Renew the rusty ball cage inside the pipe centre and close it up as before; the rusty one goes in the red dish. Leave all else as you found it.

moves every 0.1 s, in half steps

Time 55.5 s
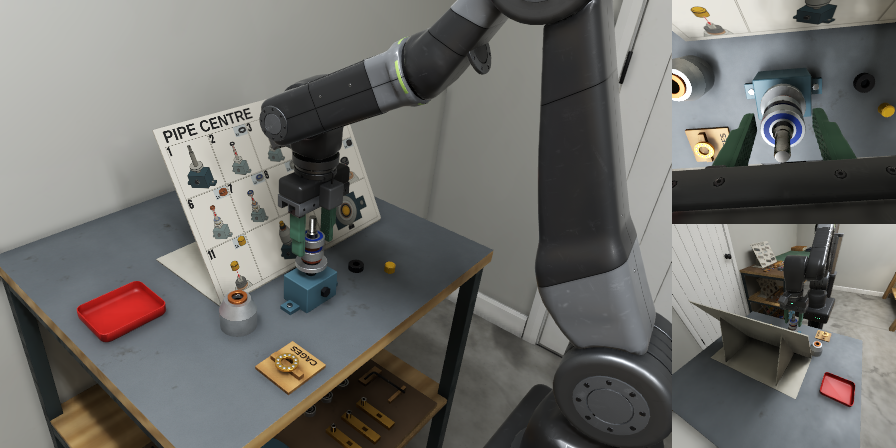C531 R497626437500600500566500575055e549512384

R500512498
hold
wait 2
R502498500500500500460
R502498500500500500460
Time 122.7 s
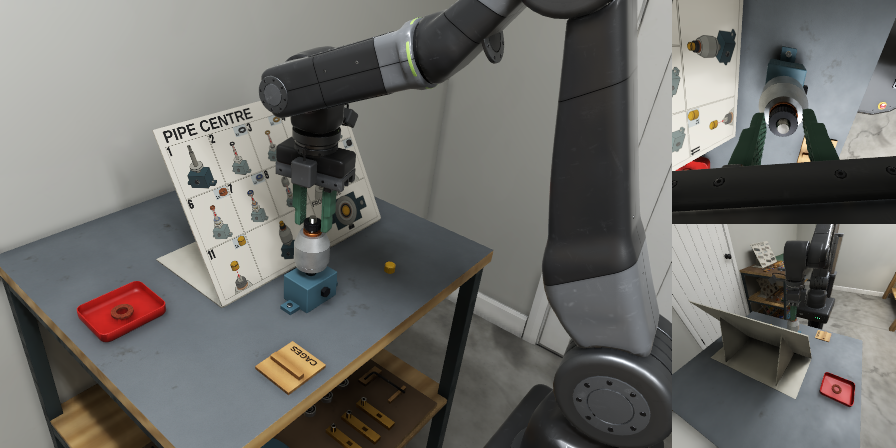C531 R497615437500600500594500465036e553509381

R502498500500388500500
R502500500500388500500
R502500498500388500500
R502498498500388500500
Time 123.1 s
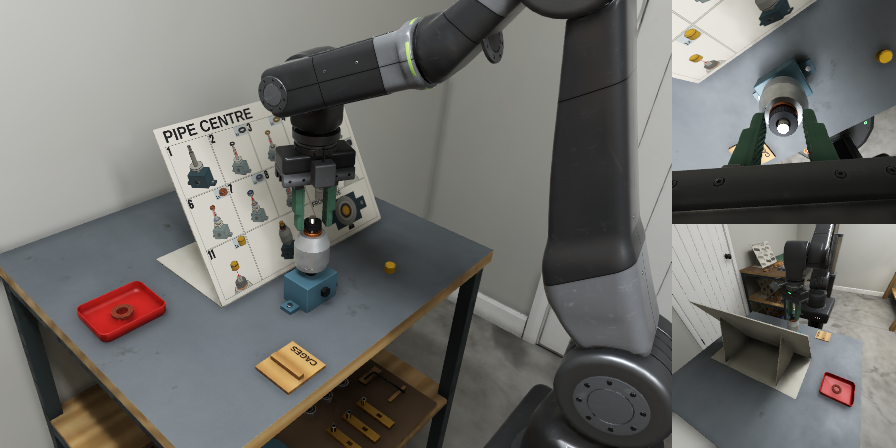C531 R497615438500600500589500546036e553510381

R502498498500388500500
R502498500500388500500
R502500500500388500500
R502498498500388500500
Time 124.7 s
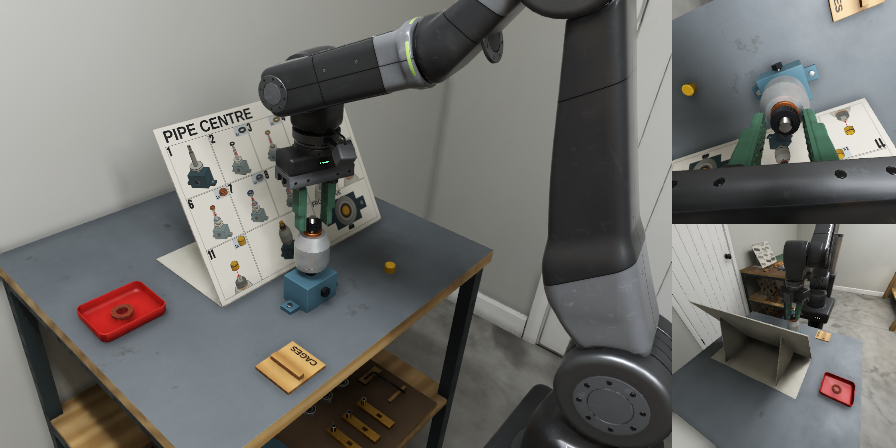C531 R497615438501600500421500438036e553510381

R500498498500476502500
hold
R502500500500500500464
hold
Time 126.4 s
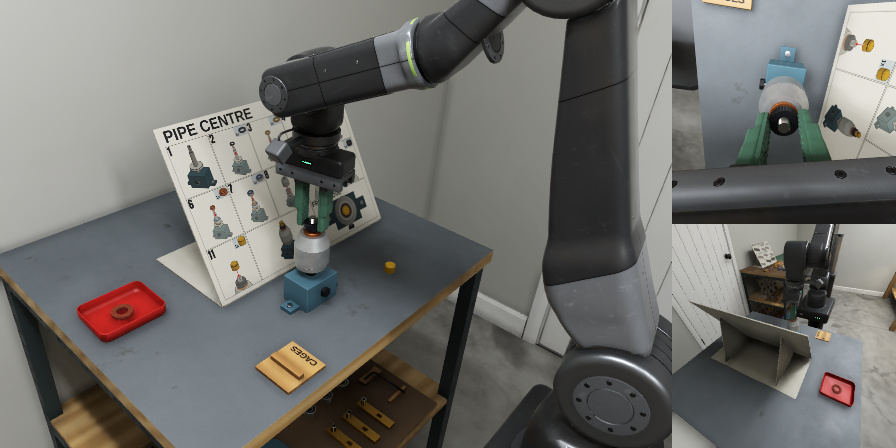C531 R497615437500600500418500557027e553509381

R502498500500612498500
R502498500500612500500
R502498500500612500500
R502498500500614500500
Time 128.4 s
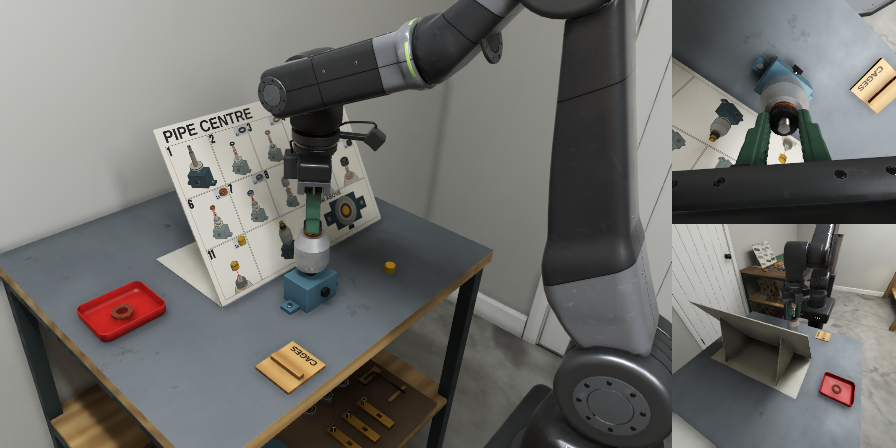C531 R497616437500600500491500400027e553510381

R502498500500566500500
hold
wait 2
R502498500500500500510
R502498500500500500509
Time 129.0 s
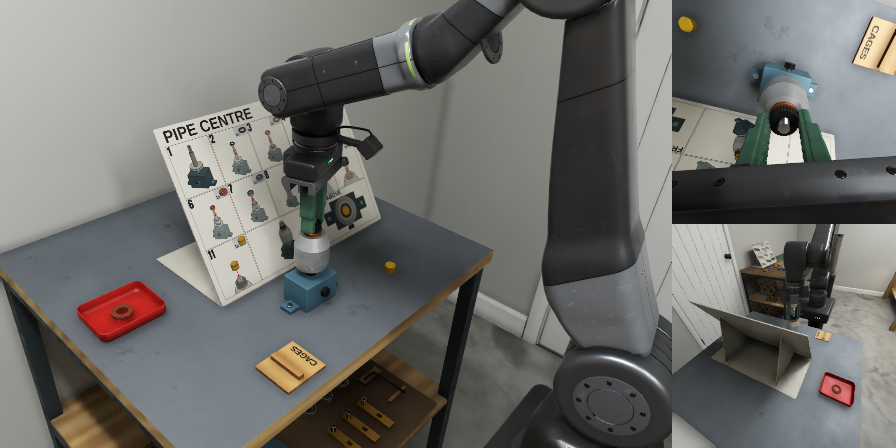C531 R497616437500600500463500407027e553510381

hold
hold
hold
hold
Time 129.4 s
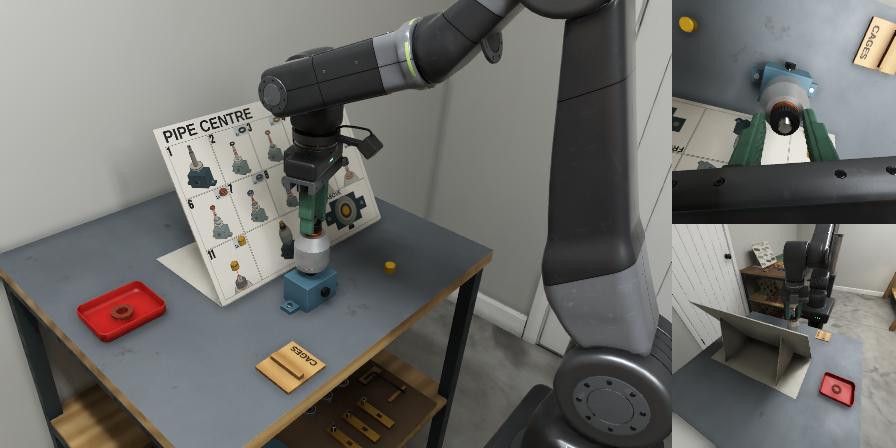C531 R497616438500600500463500407036e553510381

R502500498500476500500
R502500498500430500500
R502498498500398502500
R502498498500390502500
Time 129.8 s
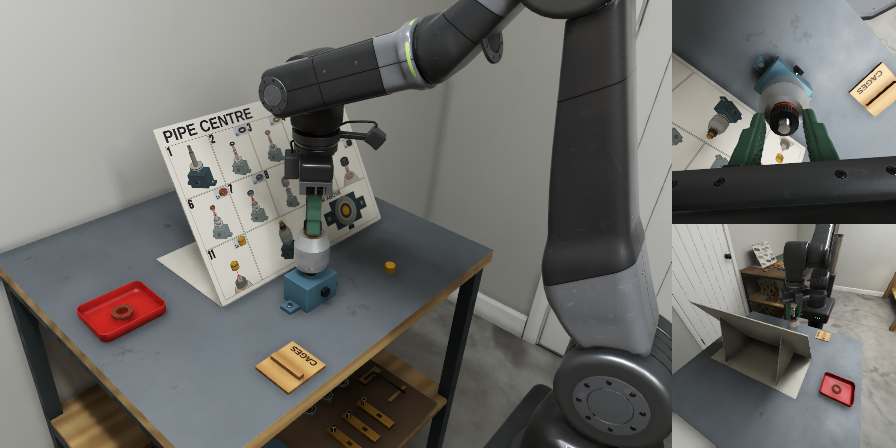C531 R497616437500600500516500401036e553510381

R502498500500388500500
R502498500500388500500
R502500498500388500500
R502500498500388500500
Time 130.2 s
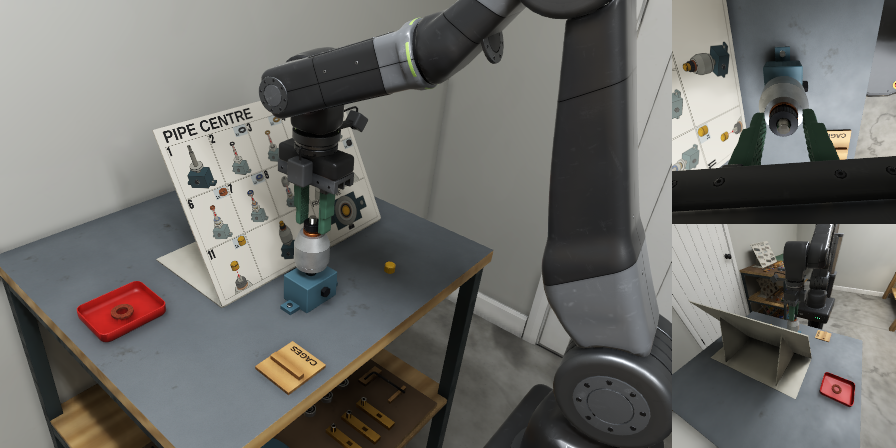C531 R497616437500600500584500446036e553510381

R502498500500386500500
R502498500500388500500
R502498498500388502500
R500498498500388502500
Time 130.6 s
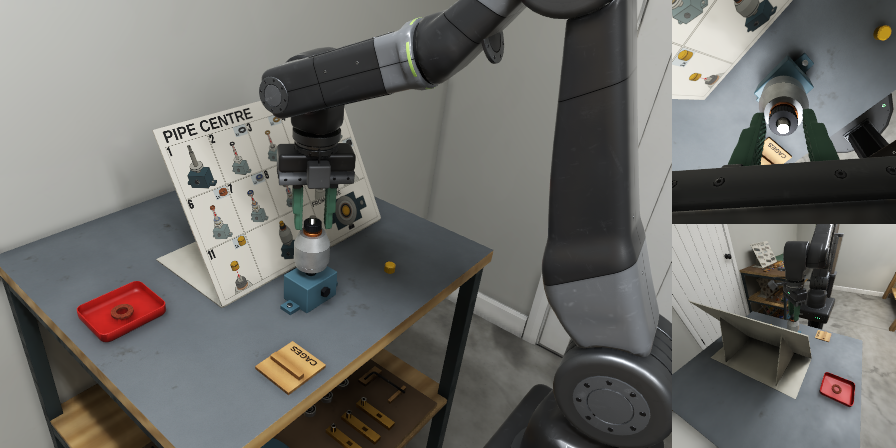C531 R497616437500600500596500526036e553509381

R502498500500388500500
R502500500500388500500
R502500498500386500500
R502498498502386500500
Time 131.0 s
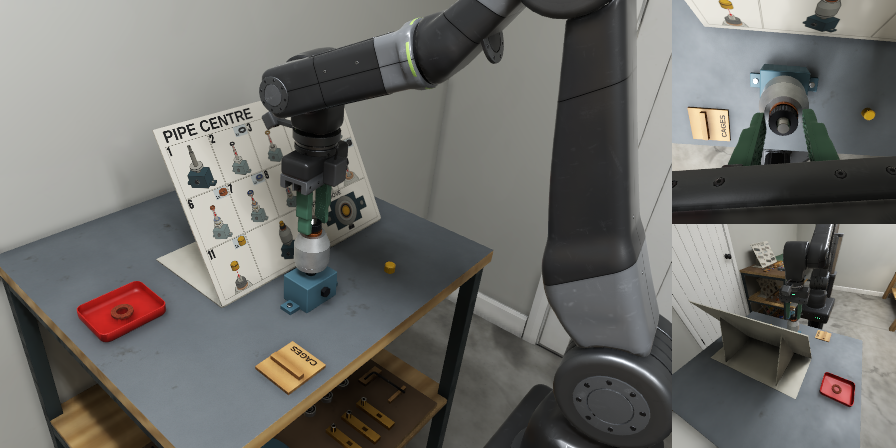C531 R497616437500600500545500589036e553510381

R502498500502388500500
R502498500500388500500
R502500498500388500500
R500500498500388500500
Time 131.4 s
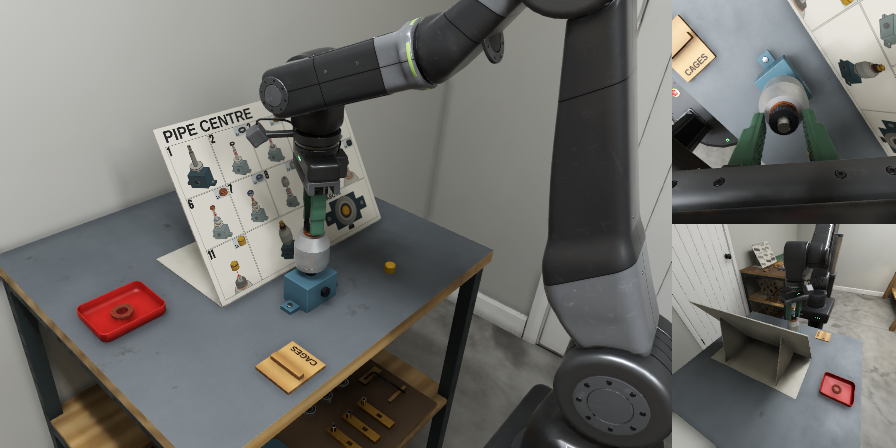C531 R497616437500600500464500593036e553509381

R500498498500388500500
R502498500500388500500
R502498500500388500500
R502498500500388500500
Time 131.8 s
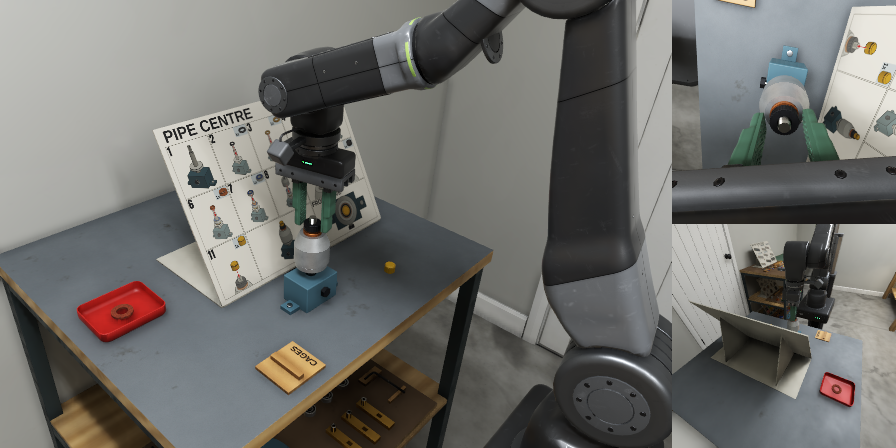C531 R497616438500600500407501536036e553510381

R502500498500388502500
R502500498500386502500
R502498500500386500500
R502498500500388500500
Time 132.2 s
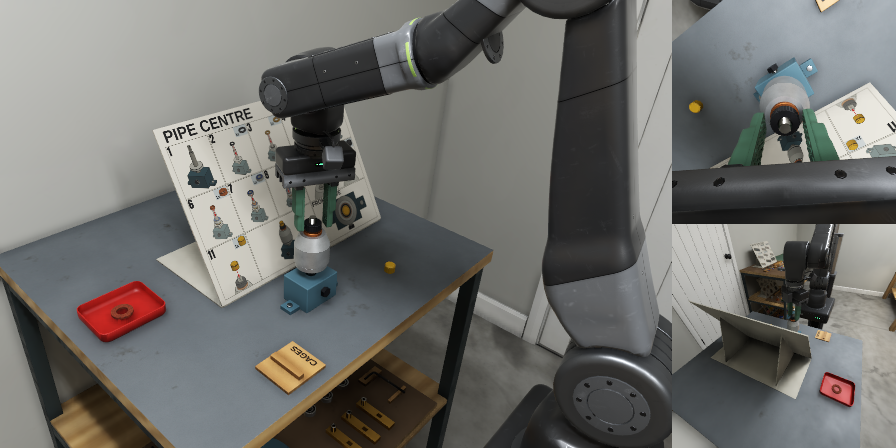C531 R497616438500600500411500454036e553510381

R500500498500414500500
R502498498500458502500
R502498500500488502500
R502498500
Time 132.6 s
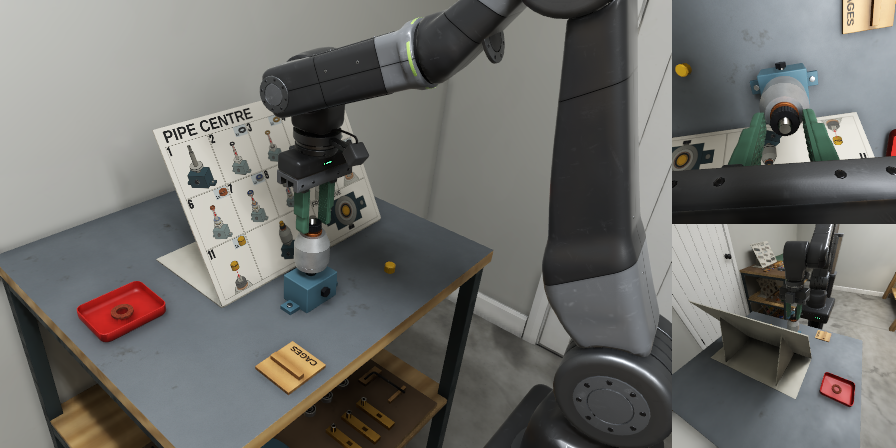C531 R497616438500600500428499430036e553509381

R500500498500500500464
hold
R502498500
hold
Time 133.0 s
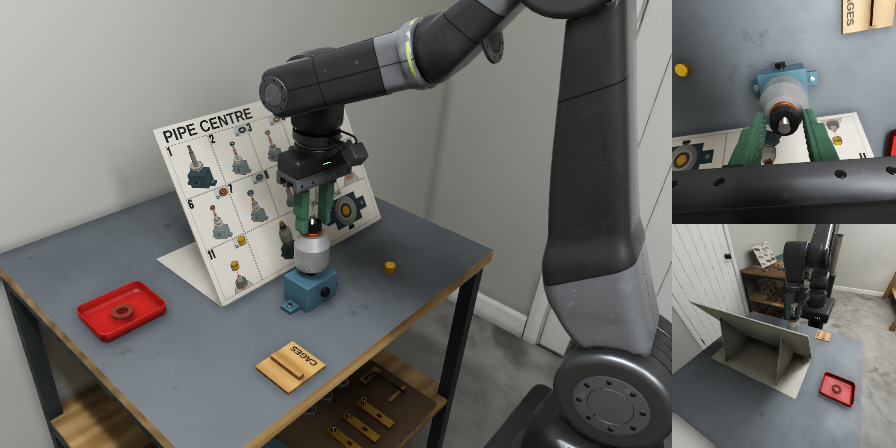C531 R497616438500600499428499430030e553510381

hold
hold
R502500500500526500500
R502500500500570500500
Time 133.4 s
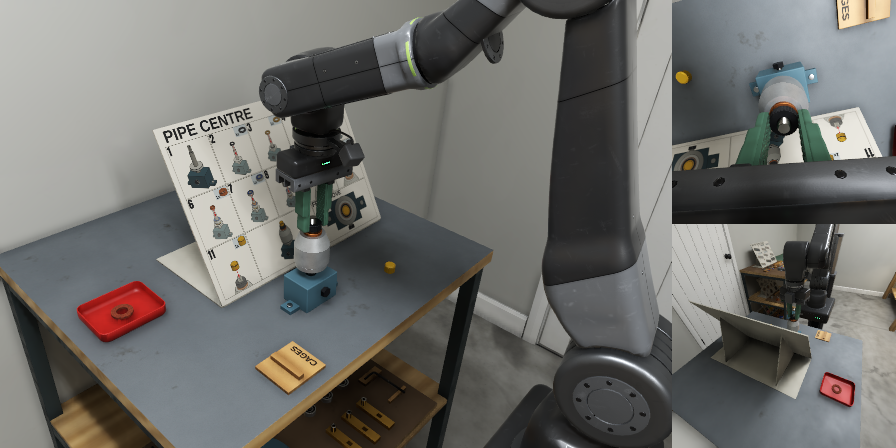C531 R497616437500600499419499441026e553510381

R502500500500602498500
R502500500500612498500
R502500500500612500500
R502500500500612498500
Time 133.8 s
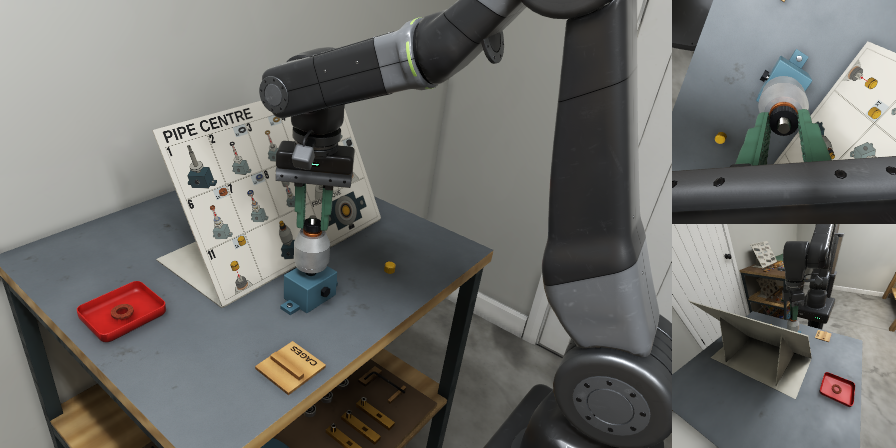C531 R497616437499600499402499519026e553510381

R502500500500612498500
R502500500500612498500
R502500500500612498500
R502500500500612500500
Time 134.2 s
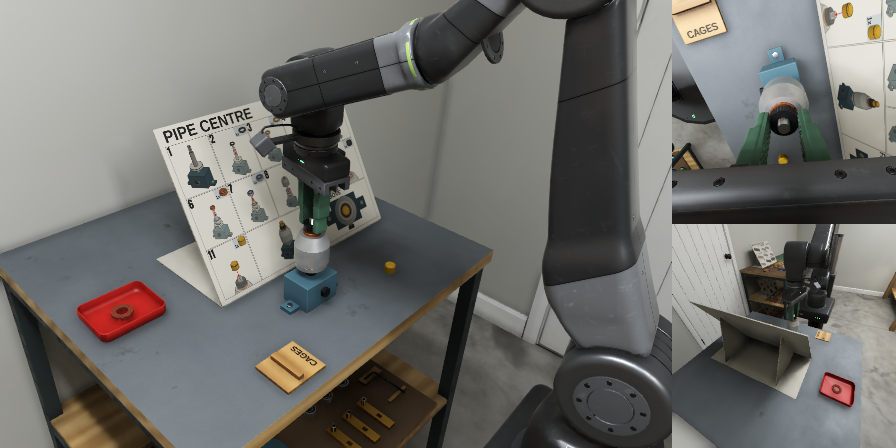C531 R497616437500600500448500586026e553510381

R502500500500612500500
R502500500500614500500
R502500500500614500500
R502500500500612500500
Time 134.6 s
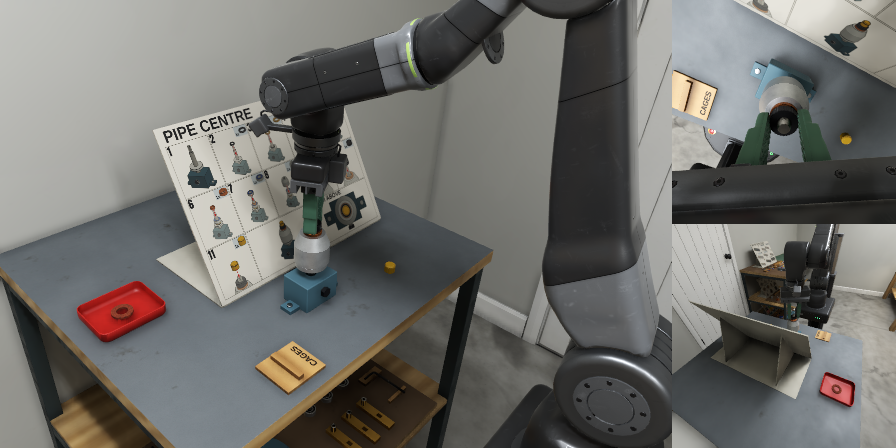C531 R497616437500600500529500596026e553509381

R502500500500612500500
R502500500498612500500
R502500500498612500500
R502500500500614500500
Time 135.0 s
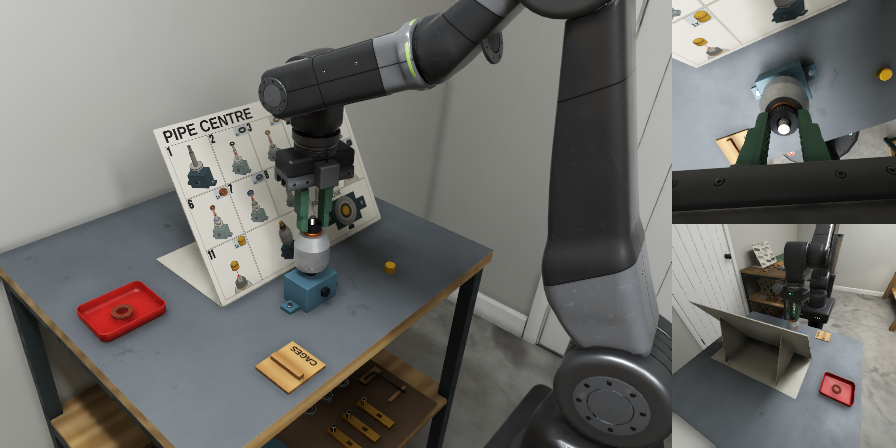C531 R497616437500600500590500543026e553510381

R502500500500614500500
R502500500500612500500
R502500500500612500500
R502500500500612500500
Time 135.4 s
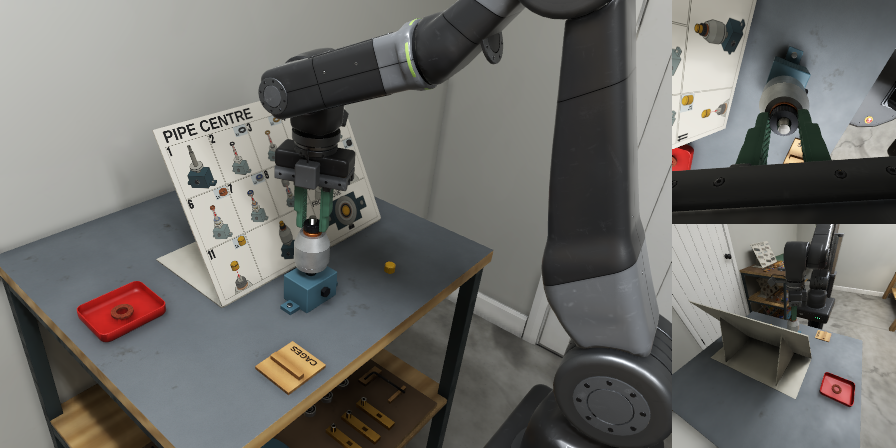C531 R497616437500600500592500461026e553510381

R502500500500612500500
R502500500500612500500
R502500500500614500500
R502500500500614500500
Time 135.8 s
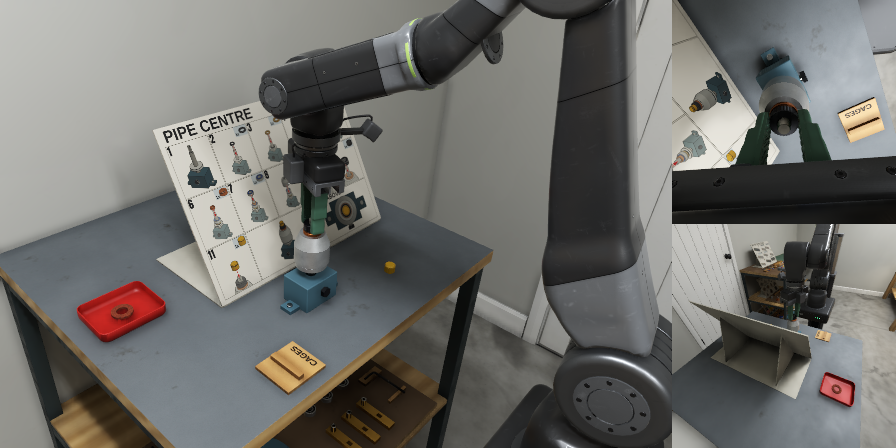C531 R497616437500600500533500405026e553510381

R502500500500612500500
R502500500500612500500
R502500500500588500500
R502500500500544500500
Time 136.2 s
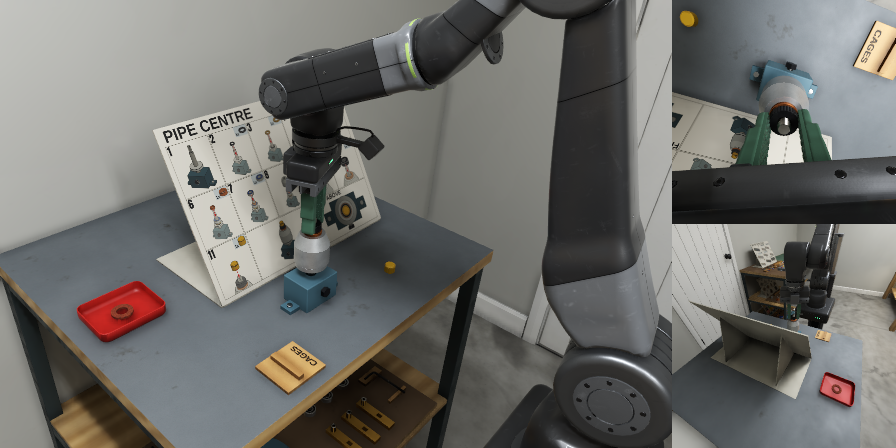C531 R497616437500600500464500407026e553510381

hold
hold
R502498500500500500510
R502498500500500500509
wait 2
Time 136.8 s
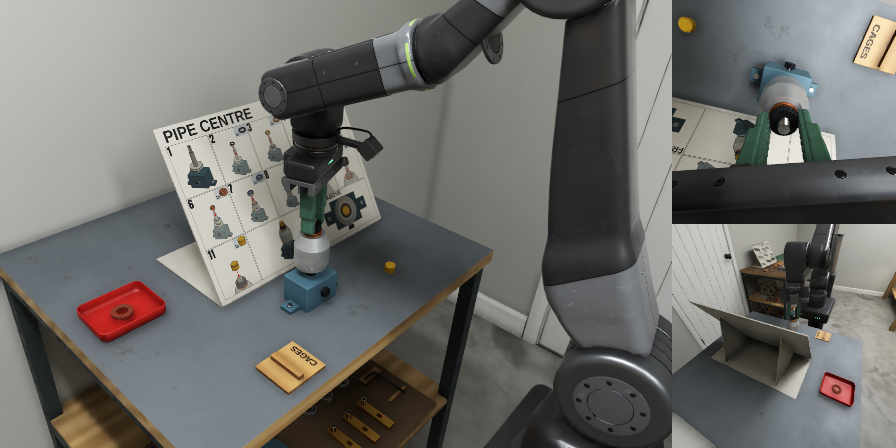C531 R497616437500600500463500407035e553510381

hold
R502500498
R502500498500492500500
R502500498500452500500
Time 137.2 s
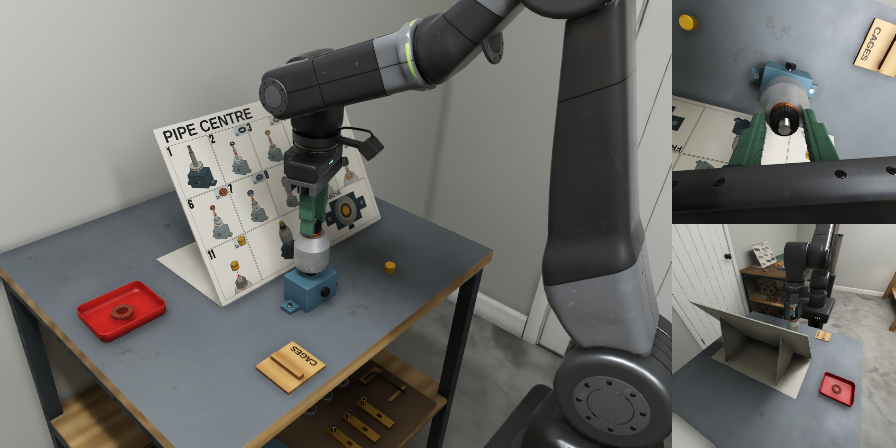C531 R497616437500600500469500405035e553510381

R502498500500412500500
R502498500500392500500
R502498498500388500500
R502500498500388500500
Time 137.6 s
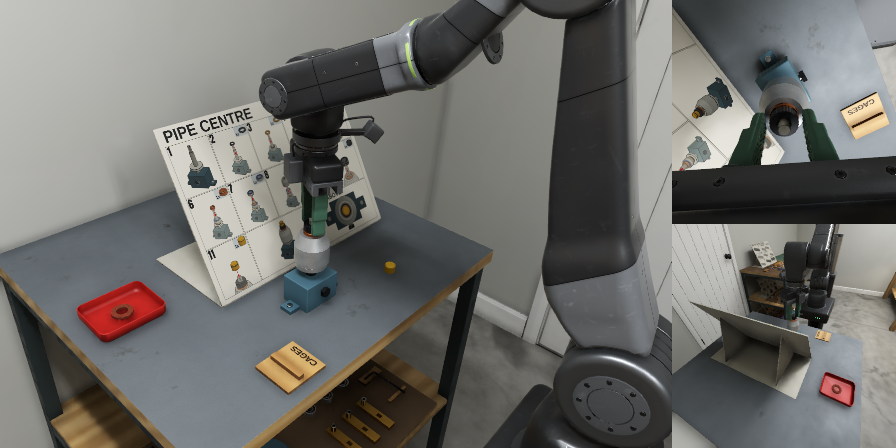C531 R497616437500600500546500411035e553510381

R502500498500388500500
R502498500500386500500
R500498500500386500500
R502498500500388500500
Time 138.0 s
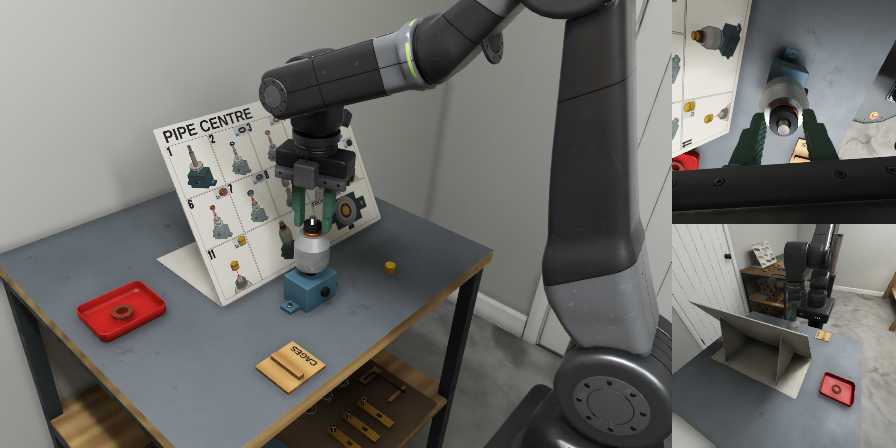C531 R497616438500600500597500475035e553510381

R502500498500388500500
R502498498500388500500
R500498498500388500500
R502498500500388500500
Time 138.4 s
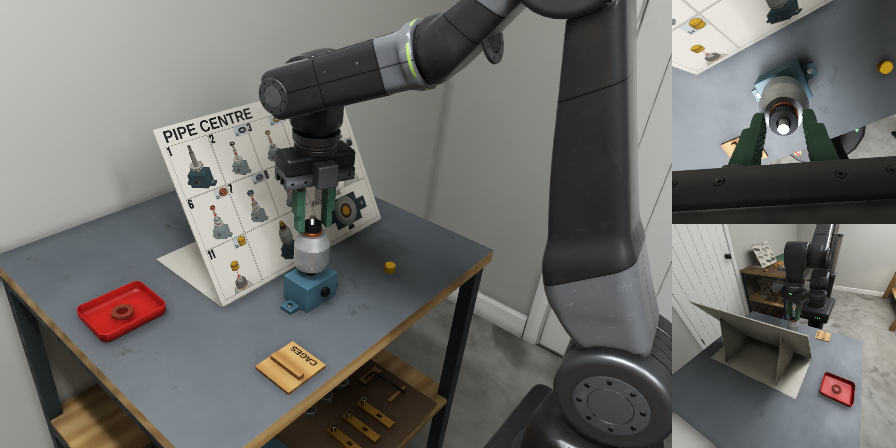C531 R497616437500600500584500555035e553510381

R502500500500388500500
R502500498500388500500
R502500498500388500500
R502498500500386500500
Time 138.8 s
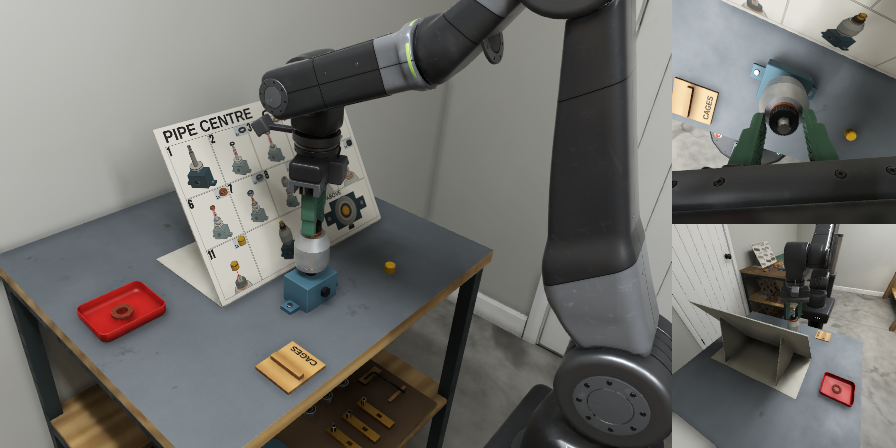C531 R497616437500600500515500599035e553510381

R502498500500386500500
R502498498500388500500
R502498498500388500500
R500498500500388500500
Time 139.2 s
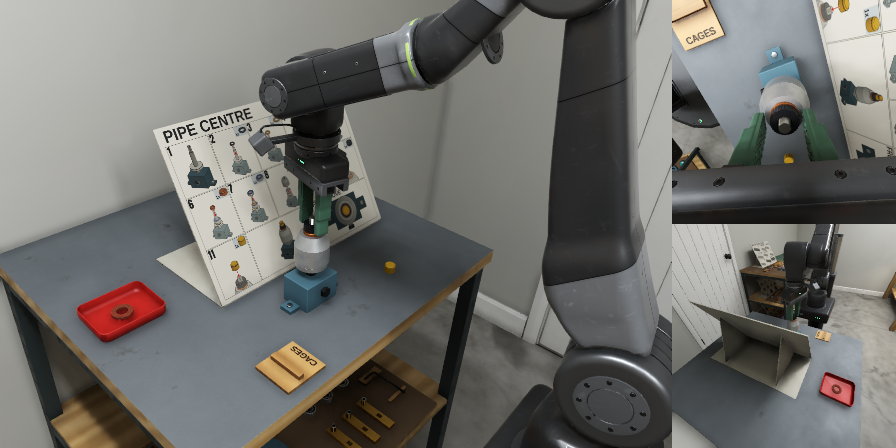C531 R497616437500600500437500577035e553510381

R500500500500388500500
R502500500500388502500
R502498498500388502500
R502498498500388500500
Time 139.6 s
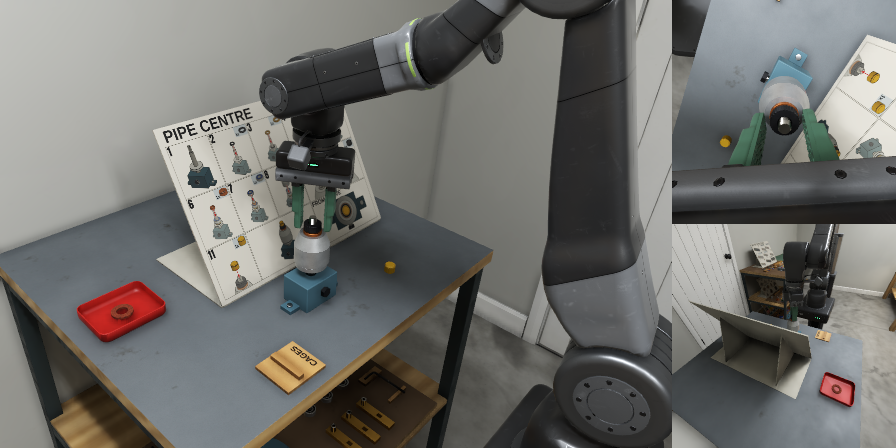C531 R497616437500600499400500505035e553510381

R502498498502388500500
R502500500500388502500
R502498500500394500500
R502498500500434500500
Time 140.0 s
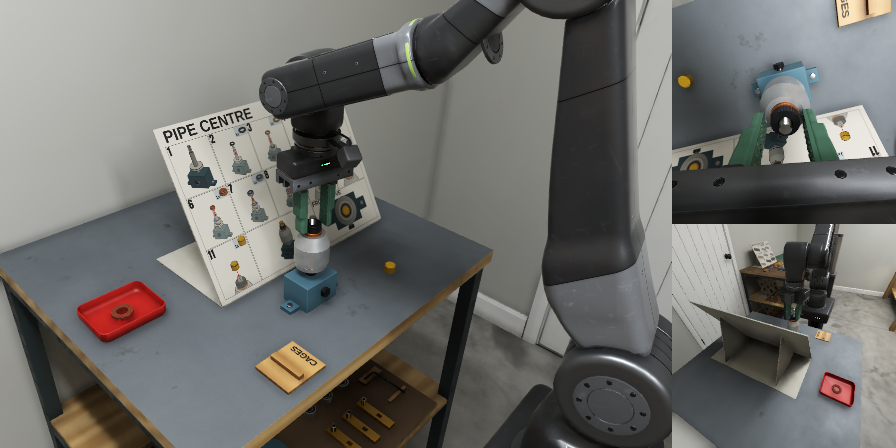C531 R497616438500600500425500434035e553510381

R500498498500476500500
hold
R502500498500500500465
hold
hold
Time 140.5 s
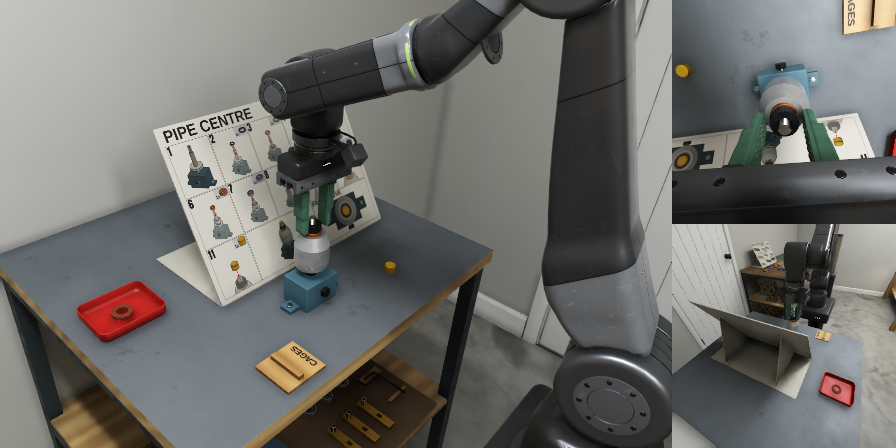C531 R497616437500600500428500430035e553510381

hold
hold
R502498500
R502498500500508500500
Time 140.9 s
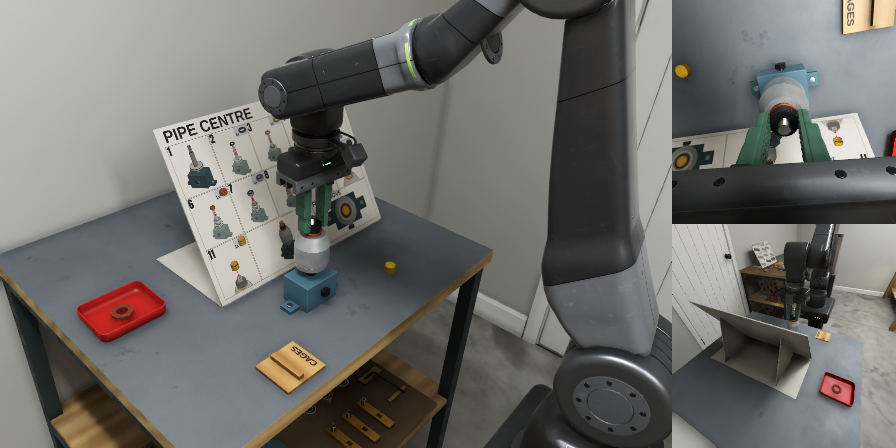C531 R497616437500600500428500431026e553510381

R502498500500546500500
R502498500500588500500
R502498500500608500500
R502498500500612500500
